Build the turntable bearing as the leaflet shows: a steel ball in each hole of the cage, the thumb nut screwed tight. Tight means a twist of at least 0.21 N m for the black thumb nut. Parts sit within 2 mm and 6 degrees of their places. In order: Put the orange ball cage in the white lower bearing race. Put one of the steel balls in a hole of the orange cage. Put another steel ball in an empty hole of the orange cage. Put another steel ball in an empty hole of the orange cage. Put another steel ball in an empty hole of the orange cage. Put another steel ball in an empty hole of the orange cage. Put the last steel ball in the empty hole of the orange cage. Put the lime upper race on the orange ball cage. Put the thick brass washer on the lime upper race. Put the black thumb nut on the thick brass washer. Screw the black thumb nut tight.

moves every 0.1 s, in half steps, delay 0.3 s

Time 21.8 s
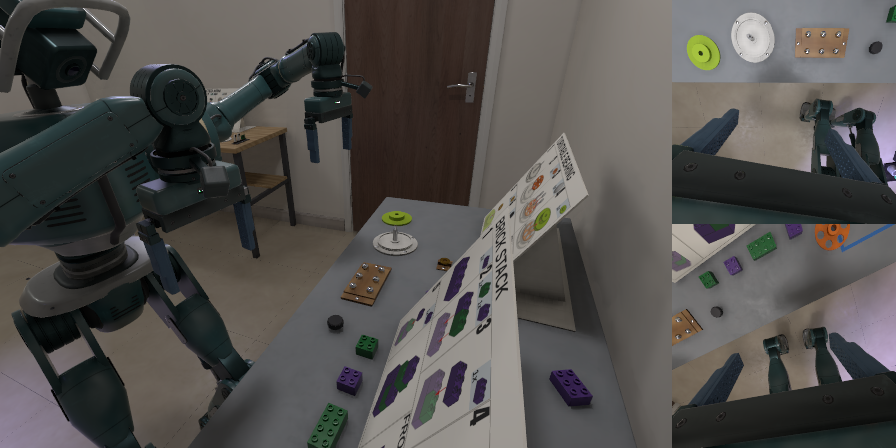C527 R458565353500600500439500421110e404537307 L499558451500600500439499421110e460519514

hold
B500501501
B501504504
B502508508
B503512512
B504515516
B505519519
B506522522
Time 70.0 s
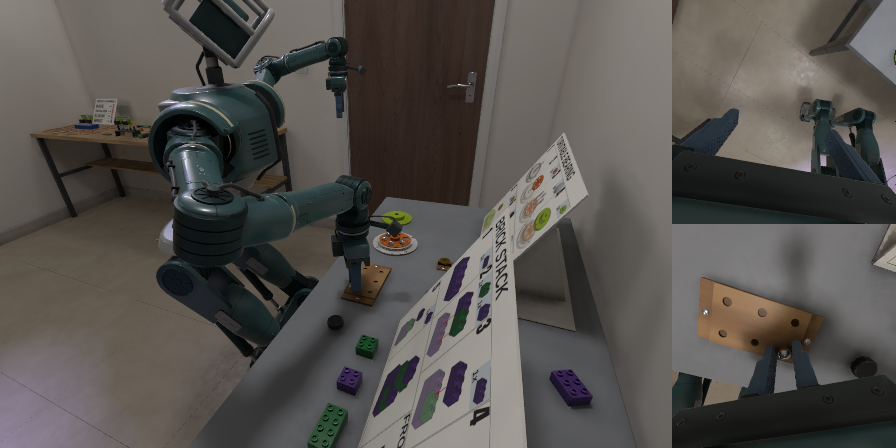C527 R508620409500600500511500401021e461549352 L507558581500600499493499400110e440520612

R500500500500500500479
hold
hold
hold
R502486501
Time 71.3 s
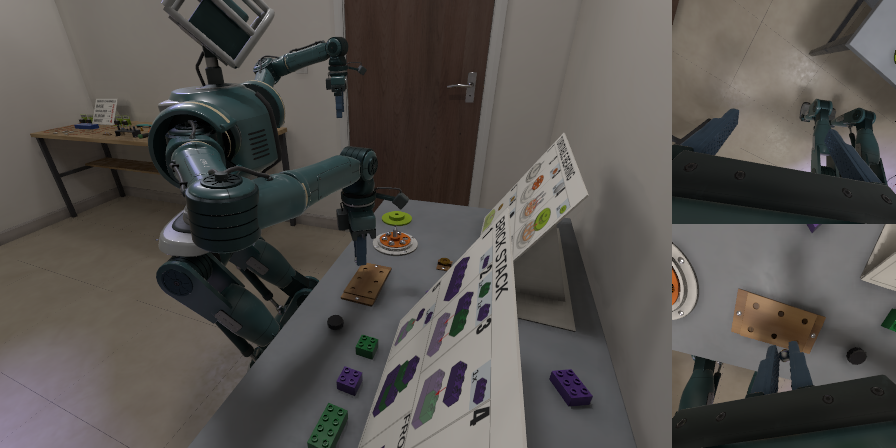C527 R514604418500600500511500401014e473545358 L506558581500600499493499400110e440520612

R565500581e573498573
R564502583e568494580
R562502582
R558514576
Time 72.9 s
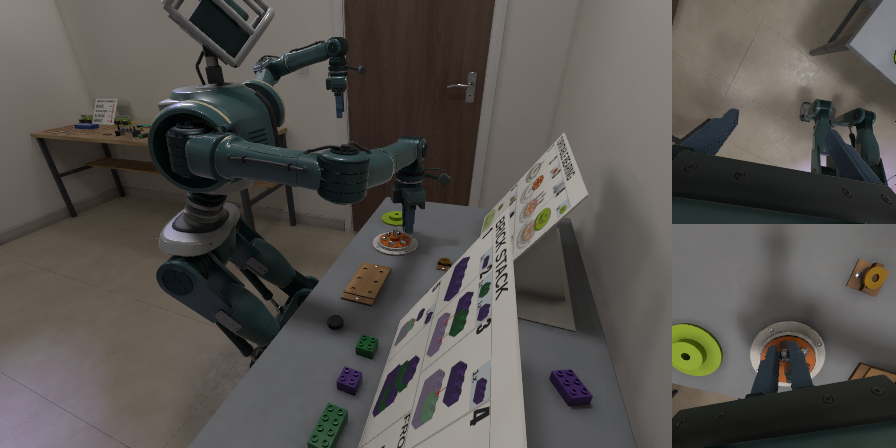C527 R546614459500600500511500401014e504551396 L506558581500600499493499400110e440520612

R498512499
R500504500
hold
hold
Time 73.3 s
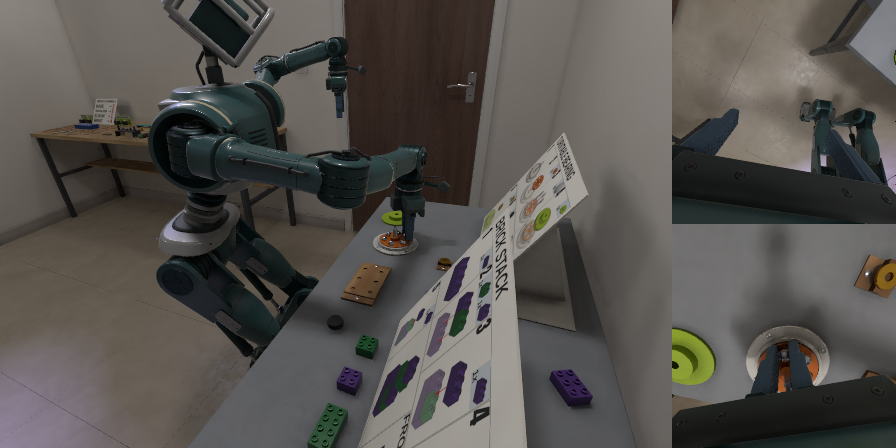C527 R546619459500600500511500401014e503553396 L507558581500600499493499400110e440520612

R500500500500500500514
R500500500500500500507
hold
hold
R500496500
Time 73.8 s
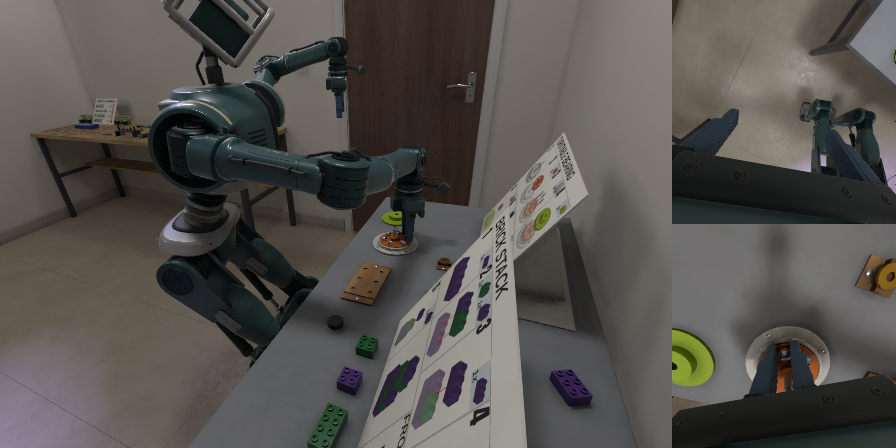C527 R546619459500600500511500401021e504553397 L507558581500600499493499400110e440520612

R500484500
R500472500
R500480500
hold
R500500500
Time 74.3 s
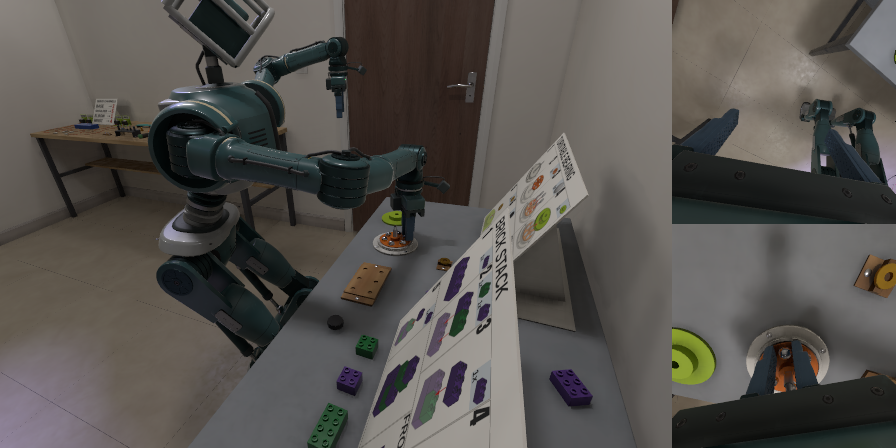C527 R546617459500600500511500401021e504552396 L507558581500600499493499400110e440520612

hold
R499498502500500500540
R500492515500502500540
R501486533500506500537
R500490559500510500500
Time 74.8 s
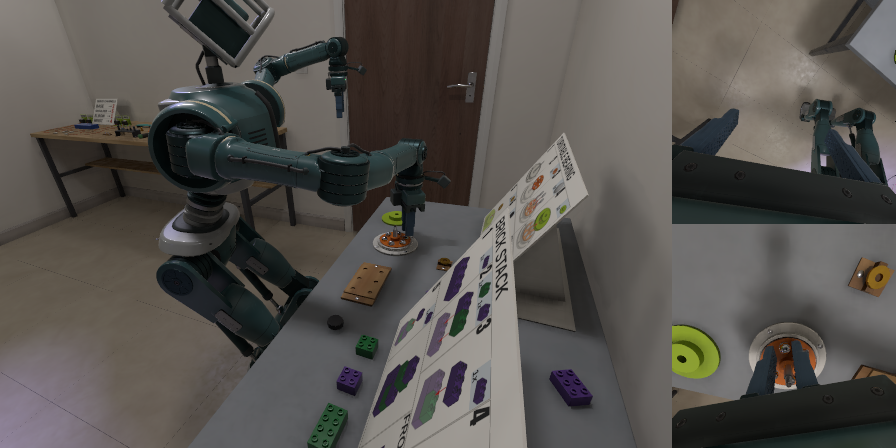C527 R546615459500600500511500401021e504551396 L507558581500600499493499400110e440520612

R498496580500512500500
R498500589500512500500
R500500590500512500500
R499502591500512500500
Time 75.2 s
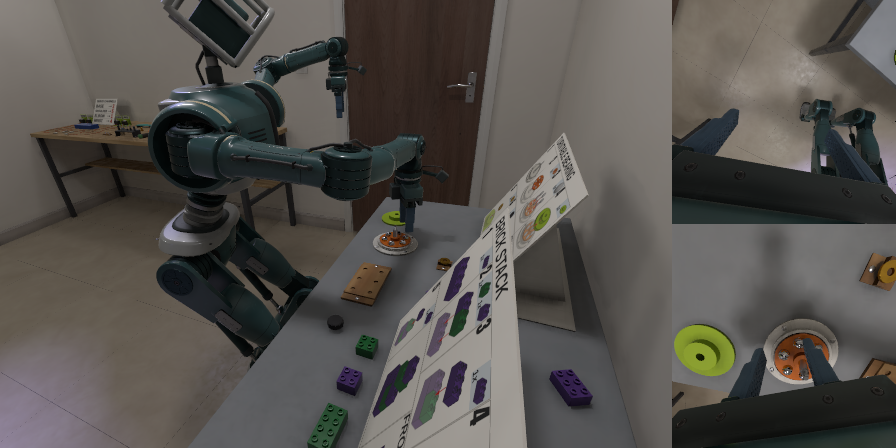C527 R546613466500600500507500400052e506551402 L506558581500600499493499400110e440520612

R499502582500512500500
R498506565500510500500
R499508543501506498500
R500506520
